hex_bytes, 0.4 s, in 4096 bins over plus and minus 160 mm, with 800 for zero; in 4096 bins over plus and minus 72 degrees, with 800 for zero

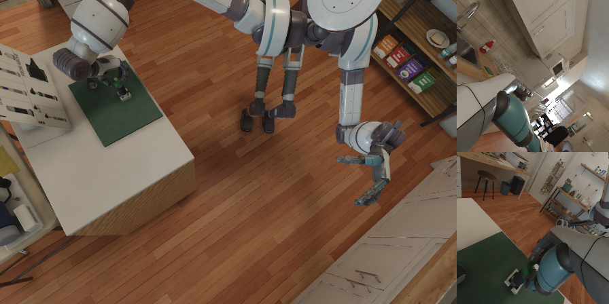R -396 929 640, -1 100 0, 60 0 80, 31, tips 22 32 153, 30 83 155, 5 83 154. L 476 711 168, -96 5 -27, -26 11 96, 119, tips 21 13 152, 30 -130 154, 6 -130 154. Base. Camera 1070, 10 94 33, 99 -11 0

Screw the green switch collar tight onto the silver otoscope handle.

7FA8078038057FACD1DEB8028397EE7FE7DC7F380A7E67FB800800800800800800000800800800800800800800800800800800800
